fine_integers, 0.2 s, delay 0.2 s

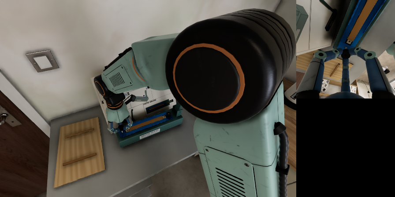R 411 202 114, 0 0 -100, -100 -4 0, 19, tips 0 -17 146, 15 9 146, -16 9 146. Base. Camera 50 186 635, 67 -21 -71, -30 -96 0
41116,20199,11369,-22677,21694,-21,1921,0,-1697,14635,1516,908,14604,-1585,891,14597,0,0,0

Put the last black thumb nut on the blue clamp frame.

41095,20125,10805,-22672,21689,-29,433,0,-865,14255,495,333,14068,-556,337,14065,-2,-5,-1
